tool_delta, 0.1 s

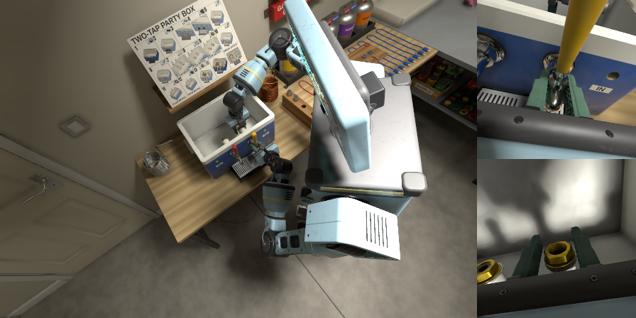R -142 934 671, -1 100 0, 84 1 55, 42. L -66 916 558, -53 36 77, 82 0 57, 23. Base. Camera 1079, -14 87 46, 99 16 0

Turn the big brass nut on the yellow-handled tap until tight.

R500496499538499500500 L500500500500500500477 B500500500
